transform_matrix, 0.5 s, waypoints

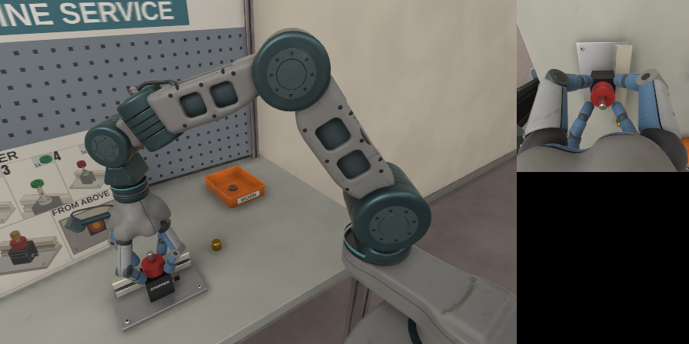R 482 352 88, 0 0 -100, 69 -73 0, 55, tips 0 -36 157, 38 0 157, 0 38 157, -37 0 157. Base. Camera -12 397 515, 75 -46 -47, -54 -84 -4
matrix: 0.725 0.688 0.002 0.482 0.688 -0.725 0.003 0.352 0.004 0.000 -1.000 0.088; gripper: 0.055; thumb: 0.000 -0.036 0.157; index: 0.038 0.000 0.157; middle: 0.000 0.038 0.157; ring: -0.037 0.000 0.157
base: 0.000 0.000 0.000

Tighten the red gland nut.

matrix: -0.306 0.952 0.000 0.482 0.952 0.306 0.003 0.350 0.003 0.001 -1.000 0.087; gripper: 0.056; thumb: 0.000 -0.037 0.157; index: 0.038 0.000 0.158
